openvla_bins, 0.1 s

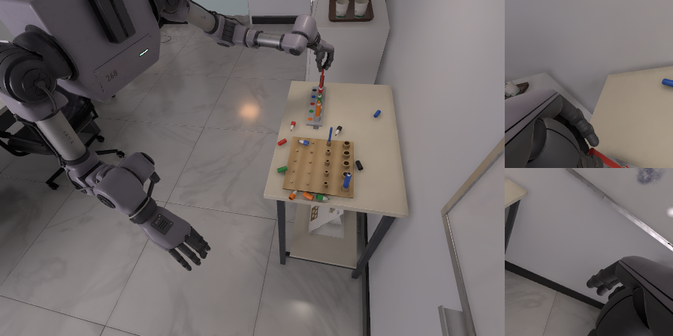R -171 191 699, 10 63 77, 88 31 -36, 96, tips 15 -12 123, 26 105 124, 5 106 125, -16 106 122, -40 102 103. L 301 -427 1151, 9 63 77, -83 48 -29, 11, tips 15 -35 125, 22 -62 125, 5 -61 125, -12 -43 56, -28 -40 51. Base. Camera 849, -10 -63 -77

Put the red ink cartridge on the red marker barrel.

128 128 128 128 128 128 255 128 128 128 128 128 128 128 128 128 128 128 128 128 128 128 129 124 125 128 128 128 91 128 130 127 128 126 128 128 126 128 128 128 128 128 128 128 128 128 128
